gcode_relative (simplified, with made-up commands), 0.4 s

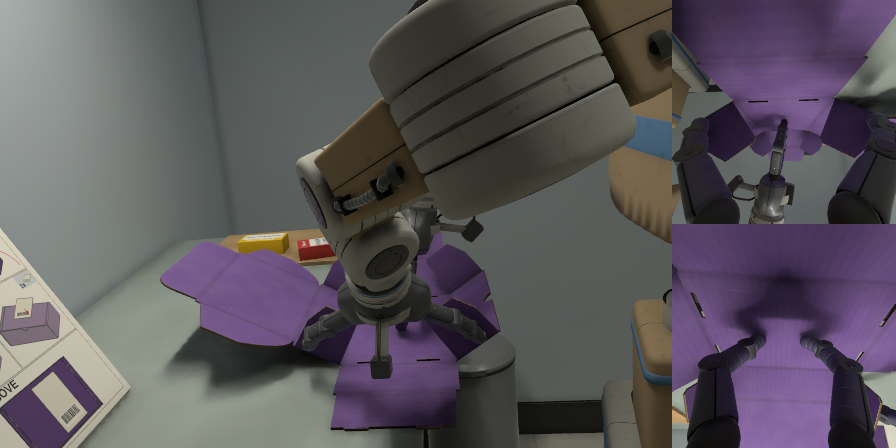R 383 37 19, 21 4 -98, -20 98 -1, 40, tips 0 -29 146, 0 27 146. L 361 164 35, 13 -66 -74, 98 20 0, 126, tips 0 97 130, 0 -93 136. Base. Camera 175 809 344, 34 -91 -24, -94 -32 -11

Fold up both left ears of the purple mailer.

T1 G91 G1 X0.0 Y0.0 Z0.0 A0.0 B0.0 C0.0 S60.1
T1 M100 (index) 0.0 1.2 1.1
T2 G91 G1 X-2.4 Y18.8 Z-6.2 A0.3 B-0.4 C0.1 S126.1
T2 M100 (thumb) 0.0 -1.0 0.6
T2 M100 (index) 0.0 2.2 2.1
